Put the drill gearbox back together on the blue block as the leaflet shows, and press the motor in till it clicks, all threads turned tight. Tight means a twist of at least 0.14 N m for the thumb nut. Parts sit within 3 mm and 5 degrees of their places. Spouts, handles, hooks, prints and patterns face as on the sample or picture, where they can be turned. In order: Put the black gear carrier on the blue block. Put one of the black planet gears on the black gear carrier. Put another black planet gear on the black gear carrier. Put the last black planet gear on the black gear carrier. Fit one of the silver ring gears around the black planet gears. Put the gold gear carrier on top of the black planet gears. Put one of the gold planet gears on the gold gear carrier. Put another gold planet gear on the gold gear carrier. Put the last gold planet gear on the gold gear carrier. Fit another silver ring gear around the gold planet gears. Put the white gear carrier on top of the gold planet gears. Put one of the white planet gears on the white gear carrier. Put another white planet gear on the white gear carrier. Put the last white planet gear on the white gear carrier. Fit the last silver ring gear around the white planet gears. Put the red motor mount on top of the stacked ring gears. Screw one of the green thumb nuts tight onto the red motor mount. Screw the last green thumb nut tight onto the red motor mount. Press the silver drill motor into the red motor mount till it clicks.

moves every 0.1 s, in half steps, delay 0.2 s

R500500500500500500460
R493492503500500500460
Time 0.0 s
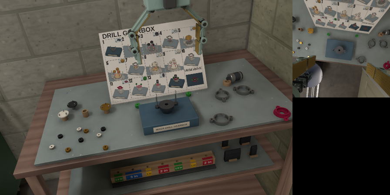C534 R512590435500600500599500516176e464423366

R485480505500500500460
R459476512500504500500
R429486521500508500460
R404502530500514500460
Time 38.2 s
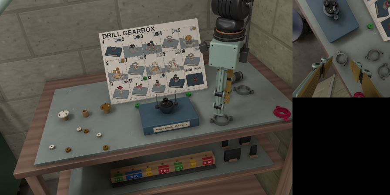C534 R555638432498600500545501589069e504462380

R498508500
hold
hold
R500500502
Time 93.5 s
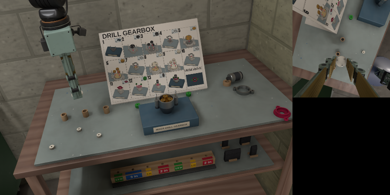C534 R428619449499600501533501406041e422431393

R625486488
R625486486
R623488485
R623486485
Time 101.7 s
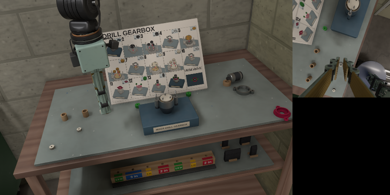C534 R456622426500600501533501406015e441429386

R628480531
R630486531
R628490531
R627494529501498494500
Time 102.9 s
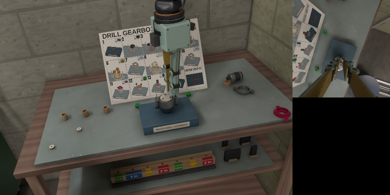C534 R513622440500600500534500406015e475441383

hold
R500502500
R500504500
R500506502
R500508502
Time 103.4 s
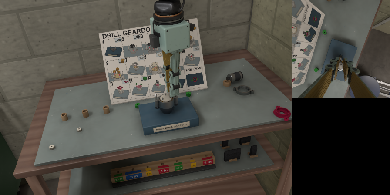C534 R513622440500600500534500406015e475441383

R500510500
R500510500
R500508500
R500506500
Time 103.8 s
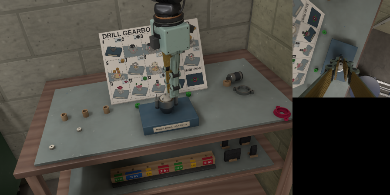C534 R513623440500600500534500406015e475442384

R500506500
hold
hold
R498502500500500500510
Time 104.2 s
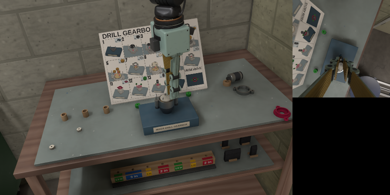C534 R513625440500600500534500406015e475443385

R498502500500500500504
hold
hold
R500496500
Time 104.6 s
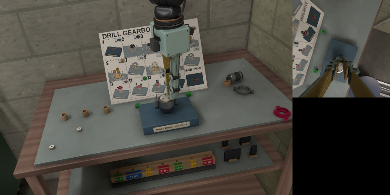C534 R513625440500600500534500406018e475443385

R502480500
R500464500
R488454498
R470456498500496500500
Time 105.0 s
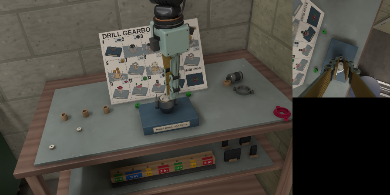C534 R513624440500600500534500406019e475442384

R439468498500486500500
R411486497500474500509
R389502495498460502500
R379512495498448502500
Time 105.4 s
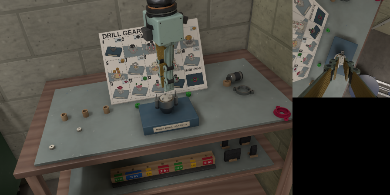C534 R506615439500600501539501408019e468435380

R377516494500444502500
R377518494500442502500
R379518495500442502500
R377518494497442504500
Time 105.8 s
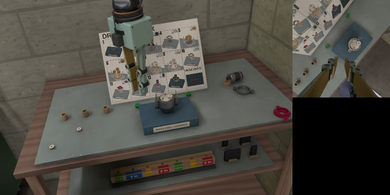C534 R484616438501600500564500423028e454431383

R377516494497442504500
R379518495499442504500
R381524495499442504500
R383534494499442504500
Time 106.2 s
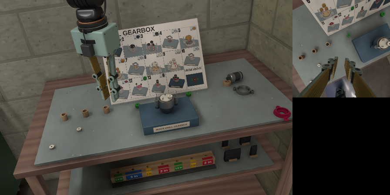C534 R458620437502600500590499457028e438430388

R395554496499448504500
R413572497499456504500
R445580499499470506500
R472576499501486504500
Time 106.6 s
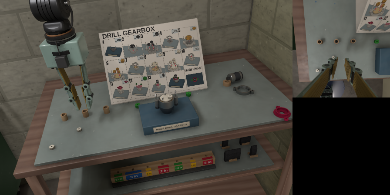C534 R430628436502600500600498503028e423433395

R492556498501496504500
R498536500
R502514500
hold
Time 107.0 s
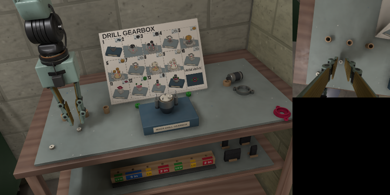C534 R422643435501600500598499518028e419444406

R498500500
hold
hold
hold
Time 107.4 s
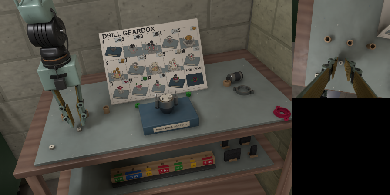C534 R422645435500600500598500518028e419446407

R500512500
R500522500
R502524502
R502516500
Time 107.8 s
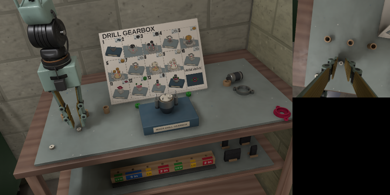C534 R422647435500600500598500518028e420447408

R500510500
hold
hold
R500500500
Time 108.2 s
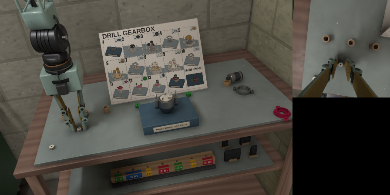C534 R422650436500600500598500518028e420450411

hold
R500500500500500500482
hold
hold
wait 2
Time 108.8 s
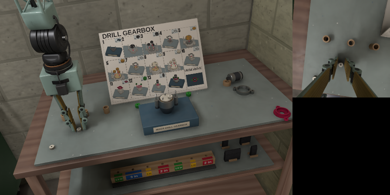C534 R422650436500600500598500518020e420450411

hold
R500500500500500500493
hold
hold
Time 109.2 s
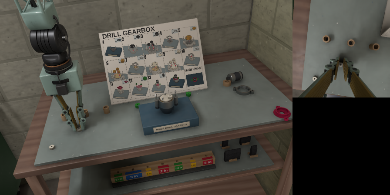C534 R422650436500600500598500518015e420450411

R500484500
R502462500500498500500
R511432498500492500500
R524414501500482500500
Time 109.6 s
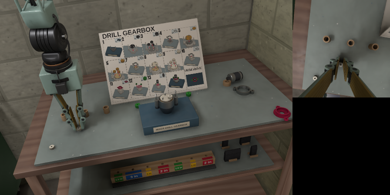C534 R422648436500600500598500518014e420449410

R551410502498466500500
R577418503498450500500
R601438503498440500500
R613456504498438500500
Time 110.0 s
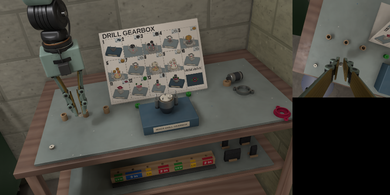C534 R430630436500600501593500536014e423436398

R617472504498440498500
R620478503499440496500
R622478501501440496500
R624478504501440496500
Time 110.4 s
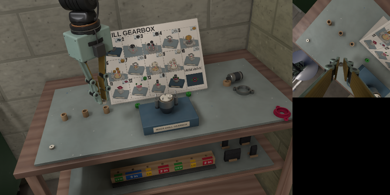C534 R453621436498600500567501574014e438430388

R624478504501438496500
R622480503501440496500
R618488503501450496500
R609498503501462496500
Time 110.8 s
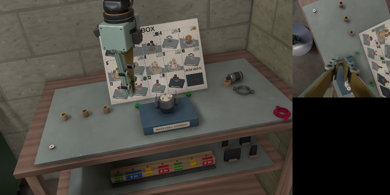C534 R479616437498600500528500596014e453430383

R583518502499476494500
R553534502
R522538502501498494500
R508530502
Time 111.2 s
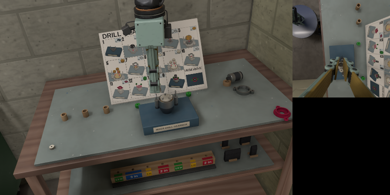C534 R499617437498600500504501600014e465434381

R500518500
hold
hold
hold
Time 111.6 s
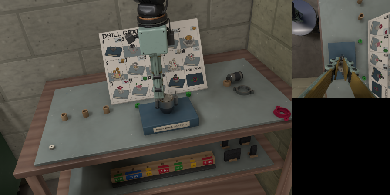C534 R501622438500600500503500600014e468438384

R500502500
R500504500
R500508500
R500508500
R500508500
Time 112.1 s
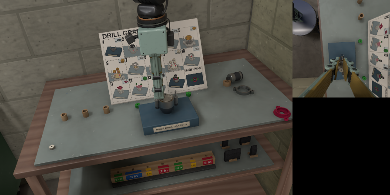C534 R501622438500600500504500600014e468438384

R500508500
R500508500
R500508500
hold
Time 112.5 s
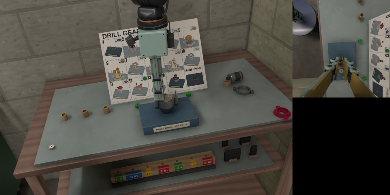C534 R501624438500600500504500600014e469439385

R500502500
hold
hold
R500500500500500502510
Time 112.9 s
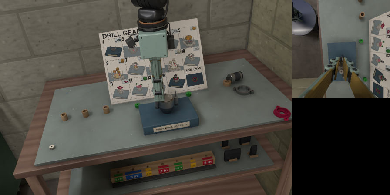C534 R501625438500600500504500600014e469440385

R500502500500500502504
hold
hold
R502492500
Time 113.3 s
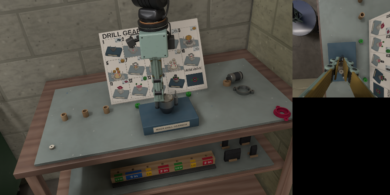C534 R501625438499600500504500600014e469440385

R500474500
R494458499
R485452495
R463458491500502500500
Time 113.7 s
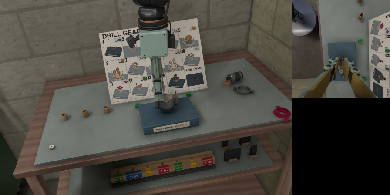C534 R501624438499600500504500600019e469438384

R430474482498506500500
R403492477498512500509
R387504472498520500500
R383510471500524502500
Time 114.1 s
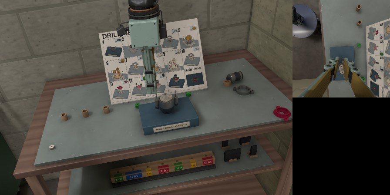C534 R493614436500600500506500600019e461431379

R381514471500526502500
R383516471500526502500
R381516471497526504500
R383516471497526504500
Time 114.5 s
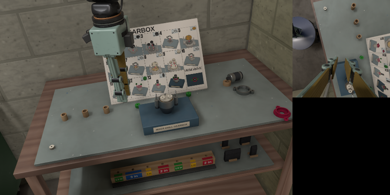C534 R468616430501600501522499598028e447426380

R383518471499526504500
R382516469499524504500
R384516469499524506500
R383520471499526506500
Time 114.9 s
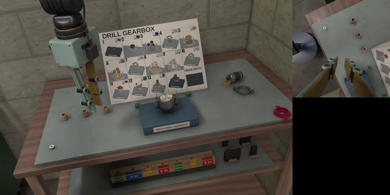C534 R446619424502600500538499592028e431424383

R383526471499526504500
R393540475499524504500
R407562476497520504500
R432576483497518504500
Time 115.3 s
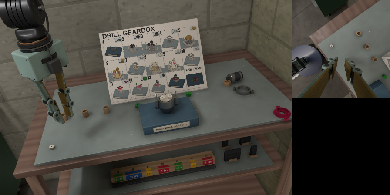C534 R418624417502600501557498582028e414425387

R459578490499512504500
R485566495500506502500
R496548499
R500526502
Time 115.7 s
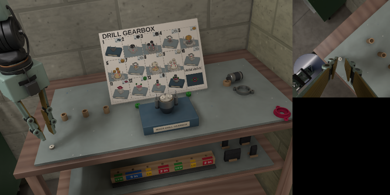C534 R402638413500600500566500575028e402436399

R500510500
hold
R500500500
hold
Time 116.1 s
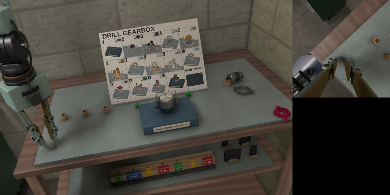C534 R401645413500600500567500575028e402443405

R502504500
R500516500
R500524500
R500522500
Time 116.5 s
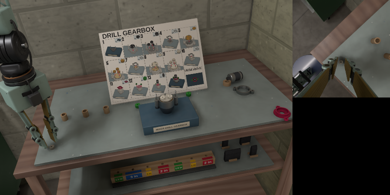C534 R401645413500600500567500575028e402443406

R500514500
R500508500
hold
hold
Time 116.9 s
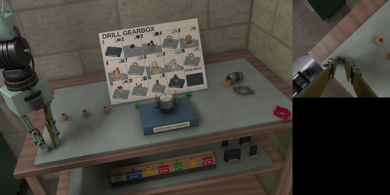C534 R401650413500600500567500575028e402447409

R500500500500500500482
hold
hold
hold
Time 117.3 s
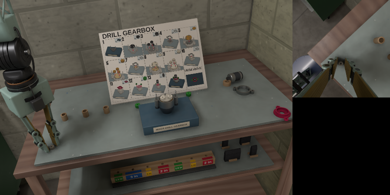C534 R401650413500600500567500575025e402448409

hold
hold
R500500500500500500493
hold
hold
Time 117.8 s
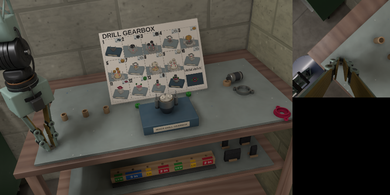C534 R401650413500600500567500575015e402448409

R500482500
R502460500
R512430502500502500500
R527414509500506500500
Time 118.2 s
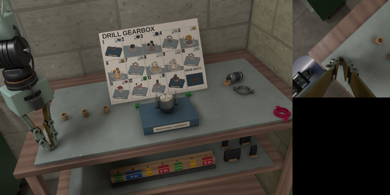C534 R401648413500600500567500575014e402446408

R554410517500514500500
R579422525498518500500
R602446532498522500500
R615466537498524500500
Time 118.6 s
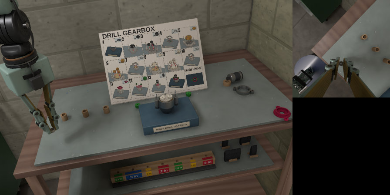C534 R409630415500600501571499570014e408431394

R621478538500524498500
R623480538501524496500
R621484538501524494500
R621486536499524494500
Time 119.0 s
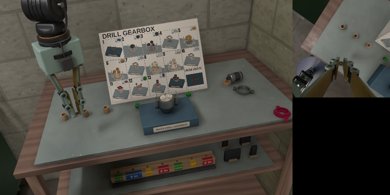C534 R430623422498600500581502559014e426426386

R621484536499524496500
R621484538501526496500
R623484538501526496500
R621486538501524494500
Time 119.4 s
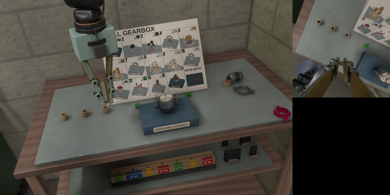C534 R456619430498600499590502543014e441427384

R621486538501524494500
R621488538501522494500
R617494535501518496500
R606506533501514496500
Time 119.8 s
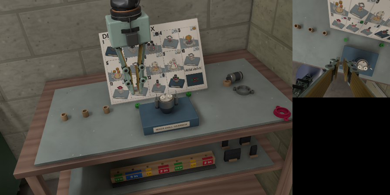C534 R484615439498600499597502524014e455431382

R581524526
R550538516
R523540509
R507530503
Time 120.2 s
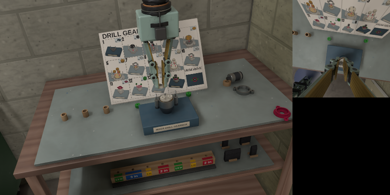C534 R504617445498600499599502516014e468438384

R500516502
hold
R500502500
hold
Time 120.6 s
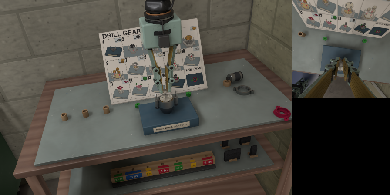C534 R506622446500600500599500516014e470442387

hold
hold
R500502500
R498504500500502500500
R498506500
